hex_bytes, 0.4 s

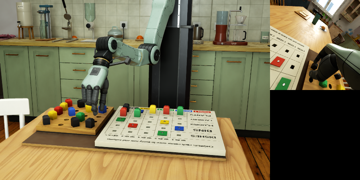R -137 364 1135, 1 100 0, -35 0 -94, 18, tips 19 30 149, 20 83 150, 8 53 90, -13 48 80. Camera 463, 0 25 97, 100 -1 0

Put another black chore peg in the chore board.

7139598707FC80485DD7D800800800800800800800800800800800800
